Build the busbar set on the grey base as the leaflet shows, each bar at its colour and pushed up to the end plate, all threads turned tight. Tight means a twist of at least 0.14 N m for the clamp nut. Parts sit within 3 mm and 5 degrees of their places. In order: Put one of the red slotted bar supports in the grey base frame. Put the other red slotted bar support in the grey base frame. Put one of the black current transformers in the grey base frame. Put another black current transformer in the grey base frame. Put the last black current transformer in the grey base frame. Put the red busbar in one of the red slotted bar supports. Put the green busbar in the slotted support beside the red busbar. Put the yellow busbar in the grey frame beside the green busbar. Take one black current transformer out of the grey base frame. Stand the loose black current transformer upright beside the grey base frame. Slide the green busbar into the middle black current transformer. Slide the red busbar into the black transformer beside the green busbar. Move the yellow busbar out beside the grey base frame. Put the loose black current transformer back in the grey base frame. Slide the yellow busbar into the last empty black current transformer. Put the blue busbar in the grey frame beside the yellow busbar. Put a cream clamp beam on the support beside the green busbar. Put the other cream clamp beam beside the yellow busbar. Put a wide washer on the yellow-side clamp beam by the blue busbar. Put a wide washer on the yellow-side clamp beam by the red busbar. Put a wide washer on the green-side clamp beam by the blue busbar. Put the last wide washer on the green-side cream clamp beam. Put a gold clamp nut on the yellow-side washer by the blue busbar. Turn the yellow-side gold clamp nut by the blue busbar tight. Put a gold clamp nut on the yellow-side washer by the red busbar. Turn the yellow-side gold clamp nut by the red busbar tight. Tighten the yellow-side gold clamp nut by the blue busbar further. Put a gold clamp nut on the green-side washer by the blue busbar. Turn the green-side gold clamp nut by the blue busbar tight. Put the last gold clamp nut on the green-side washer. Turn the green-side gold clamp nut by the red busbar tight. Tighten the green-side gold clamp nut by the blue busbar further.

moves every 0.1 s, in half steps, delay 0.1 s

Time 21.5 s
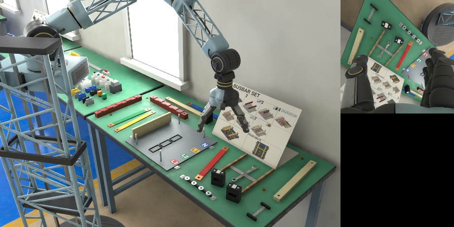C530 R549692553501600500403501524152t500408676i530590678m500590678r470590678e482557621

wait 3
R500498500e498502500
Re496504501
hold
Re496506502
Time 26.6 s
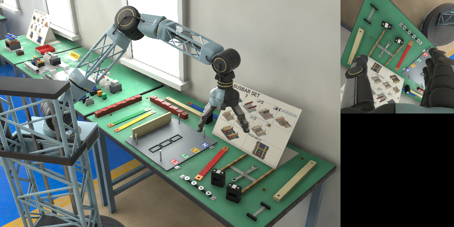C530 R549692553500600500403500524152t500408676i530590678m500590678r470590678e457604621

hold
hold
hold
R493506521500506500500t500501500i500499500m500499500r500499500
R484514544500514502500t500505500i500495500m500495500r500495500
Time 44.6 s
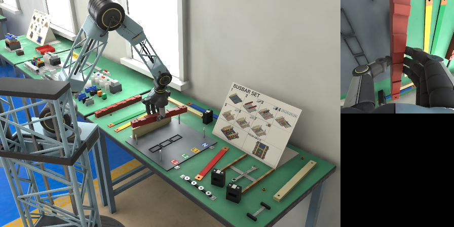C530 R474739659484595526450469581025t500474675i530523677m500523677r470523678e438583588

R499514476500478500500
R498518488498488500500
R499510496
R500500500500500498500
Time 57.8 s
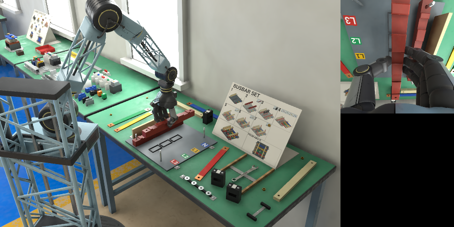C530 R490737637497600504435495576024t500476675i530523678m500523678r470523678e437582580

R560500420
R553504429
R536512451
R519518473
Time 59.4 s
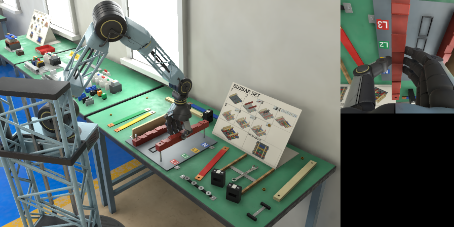C530 R505742616498600504436496576024t500476675i530523678m500523678r470523678e443587568

R500502500
R500504498
R500504498r500487495
R498504500
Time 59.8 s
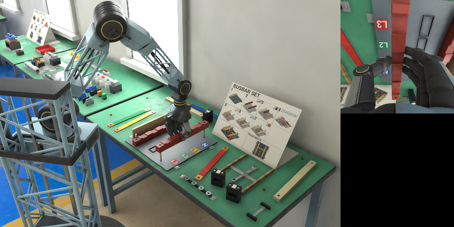C530 R505743616499600505436496576024t500476675i530523678m500523678r470523678e444587569

R498504500
R500504500
hold
hold
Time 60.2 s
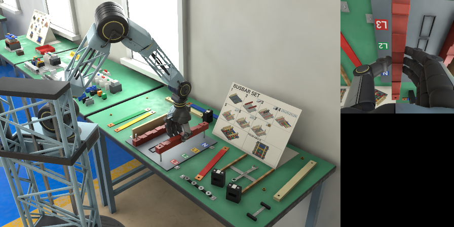C530 R505745616499600505436496576024t500476675i530523678m500523678r470523678e445588569

hold
hold
hold
R498514500
R498532500
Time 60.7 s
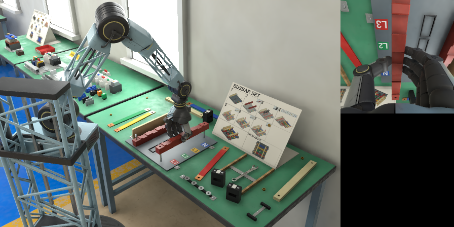C530 R505746616499600505436496576024t500476675i530523678m500523678r470523678e445588569

R498542500
R500540500
R500536498
R500530500
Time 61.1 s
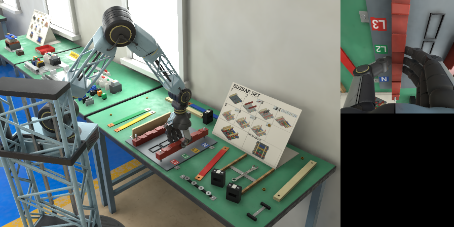C530 R505756616499600505436495576024t500476675i530523678m500523677r470523678e452594571

R498520500
R498510500
R500504500
hold
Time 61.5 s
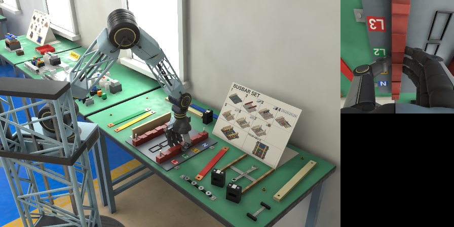C530 R505759616499600505436496576024t500476675i530523678m500523677r470523677e454595571

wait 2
R498502500500500500500t500511496i500494498m500494498r500493498
R498500500t500501500i500499500m500499500r500499500
Rt500499500i500501500m500501500r500501500
hold
R500498500t500500499i500501500m500501500r500501500
Rt500499500i500501500m500501500r500501500
Rt500495500i500505500m500505500r500505500
R500498500t500492500i500508500m500507500r500507500
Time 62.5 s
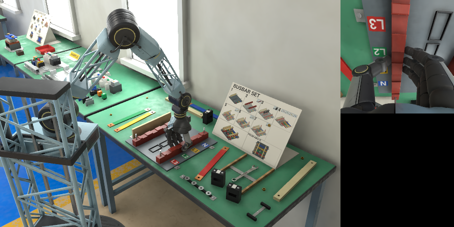C530 R505759616499600505436496576029t500473675i530525678m500525678r470525678e454595571

Rt500493501
Ri500504500
R500496500m500502500
R500478502r500501500
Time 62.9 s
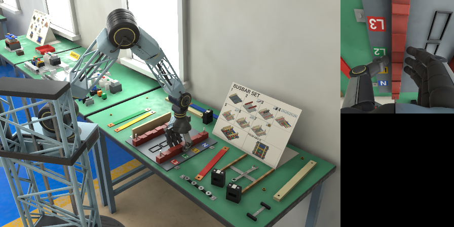C530 R505759616499600505436496576042t500466676i530532678m500531678r470532678e454595571

R503460506t500499500i500501500m500502500r500502500
R511456525498498500500m500501500
R523462549r500501500
R534472572500498502500
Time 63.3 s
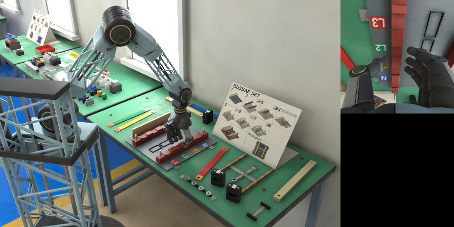C530 R507751619499600504435496576045t500465676i530533678m500533678r470533678e451592573

R541478583500496502500
R544484589e535528534
R544484593
R546486589
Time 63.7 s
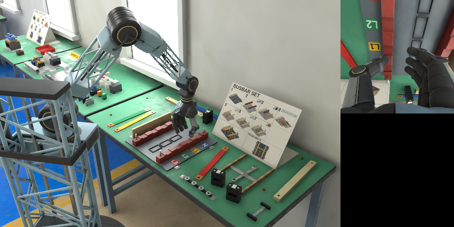C530 R515747635498600504434495575045t500465676i530533678m500533678r470533678e455596578

R548486589
R548488589
R550488588502500500500
R552488586
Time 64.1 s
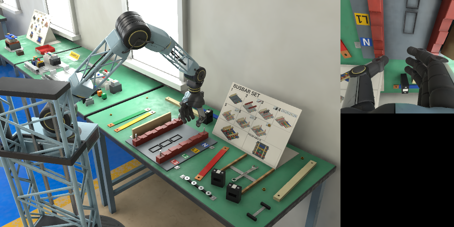C530 R525744654497600504434495575045t500465676i530533678m500533678r470533678e463603589

R553490584
R553488584500498500500
R553488584
R552490578500496500500
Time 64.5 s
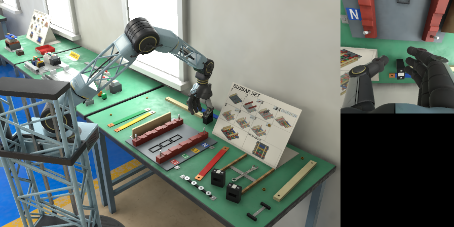C530 R538741675496600504433494574045t500465676i530533678m500533678r470533678e471615603

R547494568
R532504548502498500500e522544529
R520512530e516532516
R509510511e509516507
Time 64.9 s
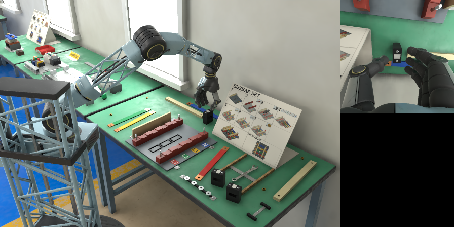C530 R546741687495600504432494573045t500465676i530533678m500533678r470534678e475623610

hold
hold
hold
hold
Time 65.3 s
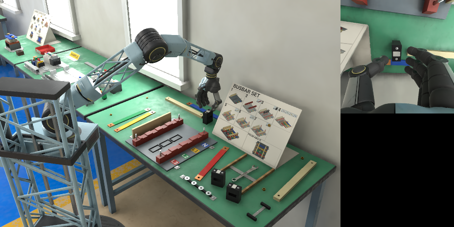C530 R548742688496600505432494573045t500465676i530533678m500533678r470534678e477625610

hold
hold
R496514497500498500500
R493530495
R495540495500498500500
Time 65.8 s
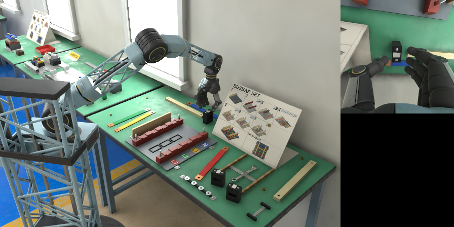C530 R547744688496600504431494572045t500465676i530533678m500533678r470534678e477625610

R496540497t500502500i500499500m500499500r500498500
R498534496t500505500i500495500m500495500r500495500
R500526500t500509500i500492500m500492500r500492500
R500514500t500511500i500489500m500489500r500490500
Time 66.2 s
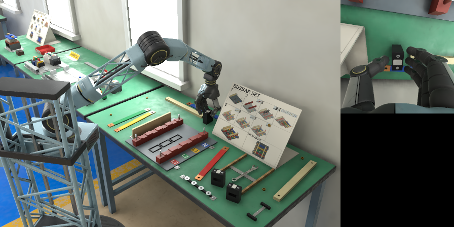C530 R547752687495600505431494572037t500469676i530529678m500529678r470529678e479629611

Rt500503500i500499500m500499500r500499500
Rt500511497i500495499m500495499r500494499
Rt500519493i500491497m500491497r500490497
Rt500524490i500487496m500487496r500487496
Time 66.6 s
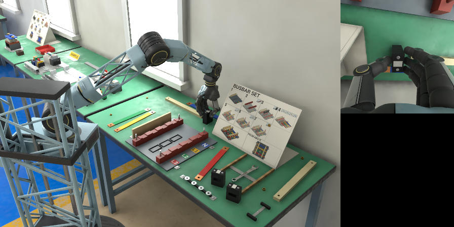C530 R546753687496600505431494572025t500476675i530524678m500525678r470524678e479629611

hold
Rt500522491i500487496m500486496r500487496
hold
hold
Rr500487496
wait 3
R498480498
R493466495
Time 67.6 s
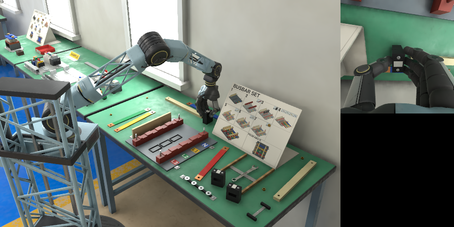C530 R546753687496600505431494572024t500477675i530524678m500524678r470524678e479629611

R479464481
R461472465
R443476447500502500500
R429478435500504500500
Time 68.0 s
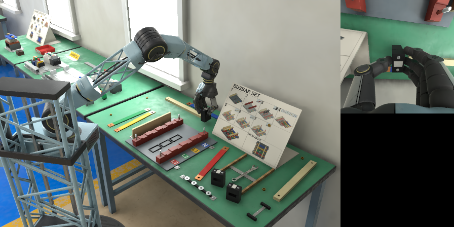C530 R541747682496600505431494572024t500477675i530524678m500524678r470524678e473618605

R422482425e458432443
R421484424500502502500
R421482424498504502500
R420480426
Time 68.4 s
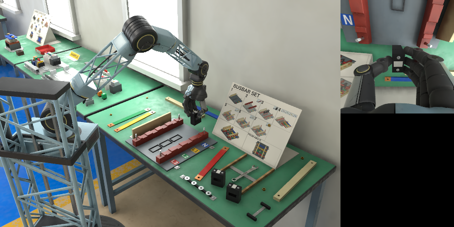C530 R526744668497600505432494573024t500477675i530524678m500524678r470524678e466607596

R420482426500502502500
R421484424500502502500
R428492431498502502500
R438502442498502502500
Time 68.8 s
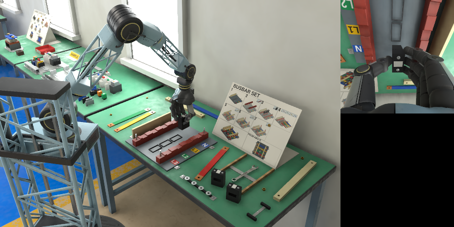C530 R509740652497600505434494575024t500477675i530524678m500524678r470524678e453593586

R463518462
R484528484
R496522499
hold
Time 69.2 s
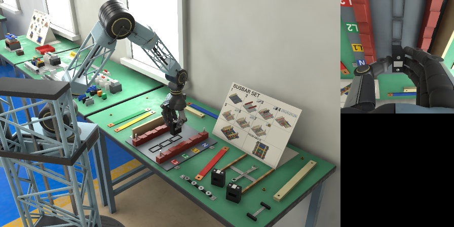C530 R500743644496600505435494575024t500477675i530524678m500524678r470524678e448590583

hold
hold
hold
R500498500
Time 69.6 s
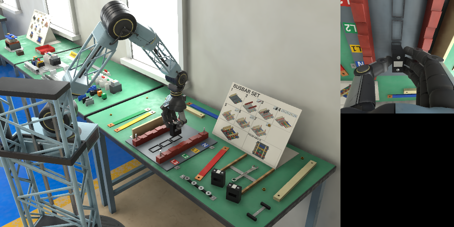C530 R500745644496600504435494575024t500477675i530524678m500524678r470524678e449590584

hold
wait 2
R500508498502502500500
R502518498502502502500
R502518498502502502500
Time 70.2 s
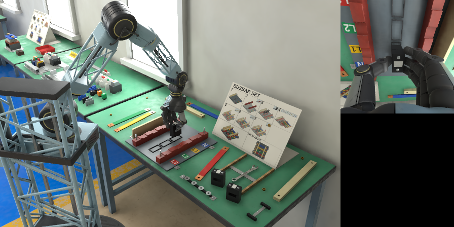C530 R500746644495600505435493576024t500477675i530524678m500524678r470524678e449591584

R502512500
R498510500
R498508500
R500508500
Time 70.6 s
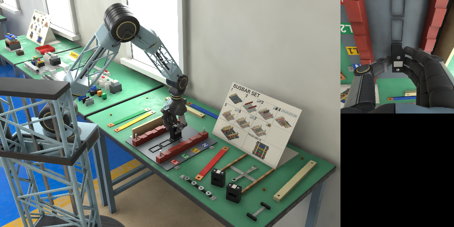C530 R500749644495600506436492576024t500477675i530524678m500524678r470524678e452593584

R500506500
R500506500
R500506500
hold
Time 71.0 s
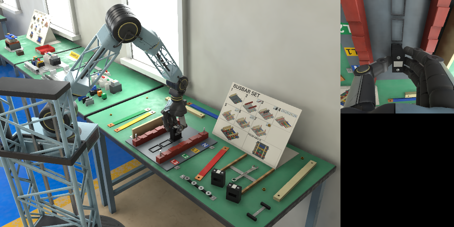C530 R500751644495600506436492576024t500477675i530524678m500524678r470524678e453594584

R500500500
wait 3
R500500500t500511496i500493498m500493498r500493498
Rt500501500i500499500m500499500r500499500
Rt500499500i500501500m500501500r500501500
hold
Rt500500499i500501500m500501500r500501500
Rt500499500i500501500m500501500r500501500
Rt500495500i500505500m500505500r500505500
Rt500490500i500507500m500507500r500508500
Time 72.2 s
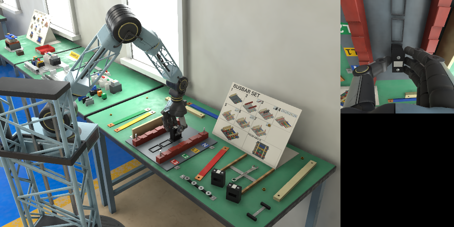C530 R500751644495600506436492576029t500474675i530526678m500526678r470526678e453594584

Rr500506500
Rt500495500m500503500r500503500
hold
hold
R500488500
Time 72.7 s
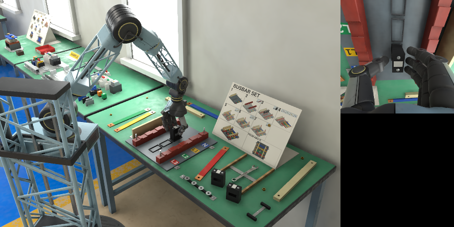C530 R500751644495600506436492576044t500465675i530533678m500533678r470532678e453594584

R500466500t500500501
R501448494500502500500t500499501i500501500m500501500r500501500
R506444483500506500500e468476474
R520454465500514500500
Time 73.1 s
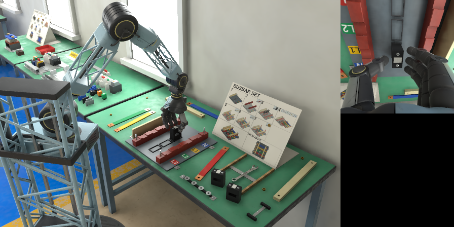C530 R500745643495600506436492577044t500465676i530533678m500533678r470533678e449591583

R532472437500524502500
R542486418500530502500
R547496409498534500500
R548498407498536500500
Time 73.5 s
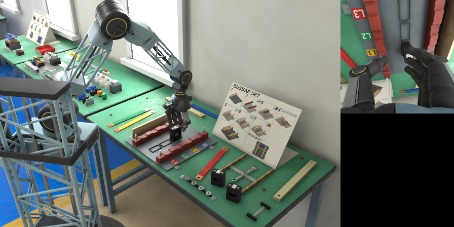C530 R506738631496600507449492586045t500464676i530533678m500533678r470533678e445588576

R549498409500536500500
R548498405500536498500
R548498405498536498500
R548498407498536500500
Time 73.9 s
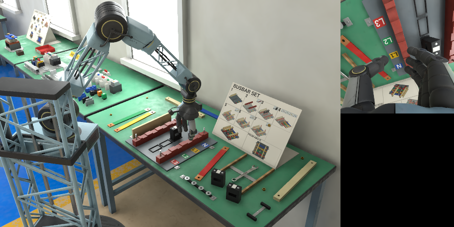C530 R516738611498600508474492596045t500464676i530533678m500533678r470533678e444588569

R548500407498536500500
R548498407498536498500
R546496407498536498500
R546498407500536500500e512514466
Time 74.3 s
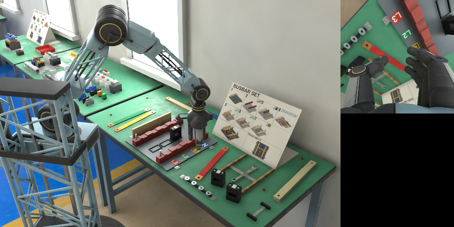C530 R527737591500600507501493600045t500464676i530533678m500533678r470533678e445590563

R550500405500536500500e514518466
R550500405498534498500
R546496407498534498500e518516496
R545500413498534500500e520516499
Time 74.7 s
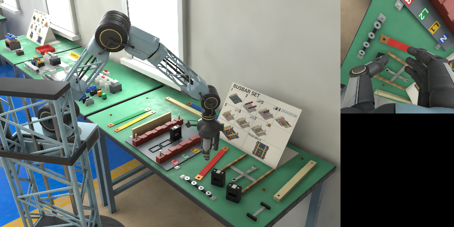C530 R537737570502600507527493596045t500464676i530533678m500533678r470533678e448593557

R542506422498532500500
R531516442498522498500
R514528470500512498500
R505526491
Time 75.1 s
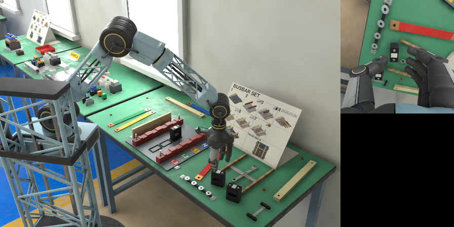C530 R546739552503600506548494587045t500464676i530533678m500533678r470533678e454599554

R500514498
hold
hold
hold
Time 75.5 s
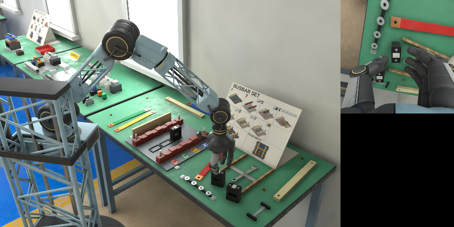C530 R546742552503600506549493587045t500464676i530533678m500533678r470533678e455600554

hold
R500500500
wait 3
R498514500
R498530500
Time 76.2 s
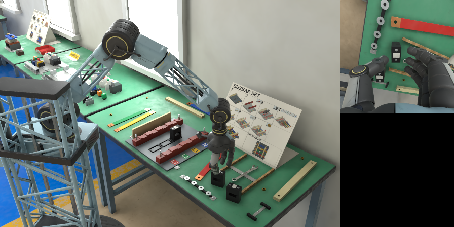C530 R546743552503600506549493587045t500464676i530533678m500533678r470533678e455600554

R498538500
R496538501498498500500t500502500i500498500m500498500r500498500
R496534499t500506500i500495500m500494500r500495500
R498526500t500509500i500492500m500491500r500491500
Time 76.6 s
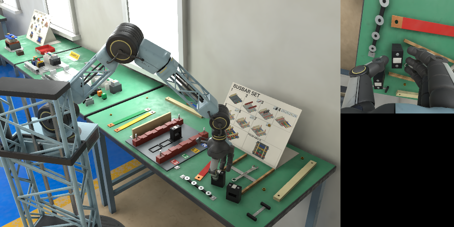C530 R546750552503600505548494587044t500465676i530533678m500532678r470532678e458603553

R498514500t500511500i500490500m500489500r500489500
Rt500506500i500495500m500495500r500495500
Rt500505500i500495500m500499500r500495500
Rt500505498i500498499m500497499r500498499
R500500500t500514495i500494498m500492498r500493498
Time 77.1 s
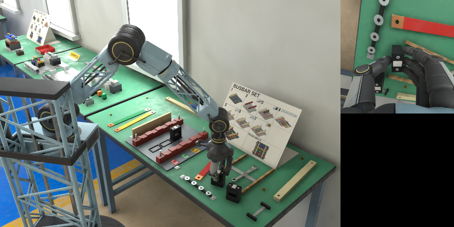C530 R545753552503600505548494587027t500474677i530524678m500524678r470524679e459604553

Rt500521491i500490496m500488496r500489496
Rt500520492
Ri500490497m500488496
hold
Rt500520492r500489496
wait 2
R498482500
R497468504500496500500
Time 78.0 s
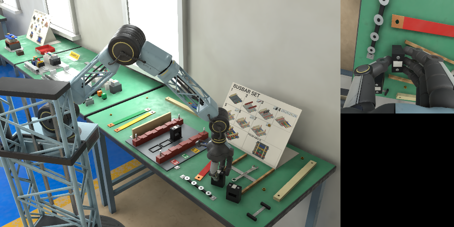C530 R546753552503600505548494587024t500476676i530523678m500523678r470523678e459605553

R488464518500486500500
R476468531500476500500
R460472552500462500500
R448476567500452500500
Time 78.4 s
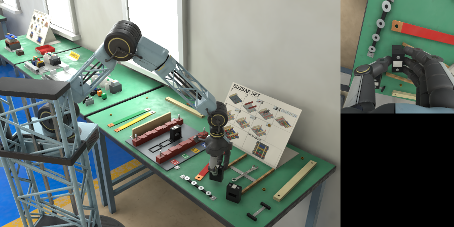C530 R543747555503600505540494592024t500476676i530523678m500523678r470523678e455600554

R441480576500450500500
R440484578500452500500
R438484579500456502500
R436486581500460502500
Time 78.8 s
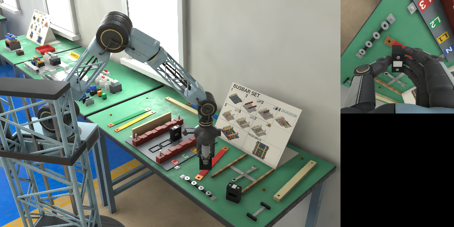C530 R530742573501600505501495600024t500476676i530523678m500523678r470523678e446591559

R438486581500464500500
R436488581502468500500
R438486579502470502500
R438488579500472502500e477480521
